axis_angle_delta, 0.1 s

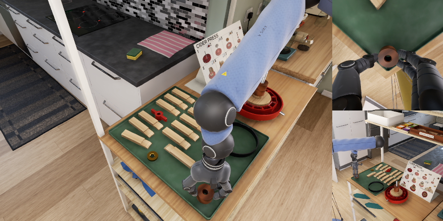R 498 23 60, 0 -1 -100, -51 -86 1, 45, tips 0 -35 176, 15 33 178, -15 33 178. Base. Camera 295 296 736, 61 -38 -69, -53 -85 -1

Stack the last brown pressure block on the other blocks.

position: 1.5 -3.3 3.2; rotation: 0.16 0.94 0.31 0.1; gripper: 3.1; thumb: 0.0 1.6 -0.4; index: 0.0 -1.2 -0.3; middle: 0.0 -1.3 -0.3
base: 0.0 0.0 0.0
